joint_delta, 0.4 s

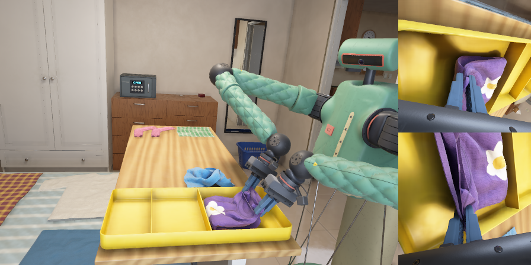R joints 106 12 -113 128 -124 74 32, 571 137 67, 53 12 -84, 85 1 53, 6. L joints 98 73 -112 144 49 -65 -11, 571 274 68, 52 -12 -84, 85 0 53, 8. Torso joints 618. Base. Camera 915 1011 546, -16 -95 -28, -99 15 7

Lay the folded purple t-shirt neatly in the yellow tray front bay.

R480486485509471510529499 L472504486509453506520499 B500500500
